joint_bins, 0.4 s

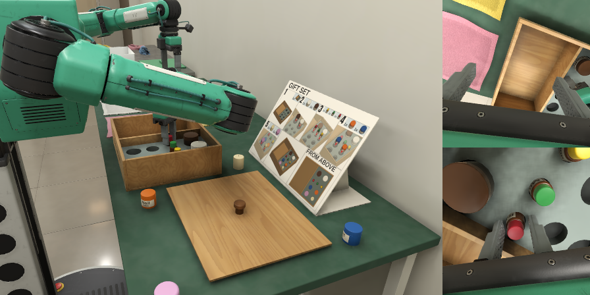R joints 71 2 -95 106 -110 90 -30, 379 119 84, 0 0 -100, -71 -70 0, 35. L joints 85 70 -75 126 -85 100 -114, 449 331 279, 0 0 -100, 17 -99 0, 110. Torso joints 672. Base. Camera 150 -920 544, 34 84 -42, 93 -37 1

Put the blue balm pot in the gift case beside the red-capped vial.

143 137 144 142 147 140 128 87 128 128 128 128 128 128 128 255 128 128 128 128
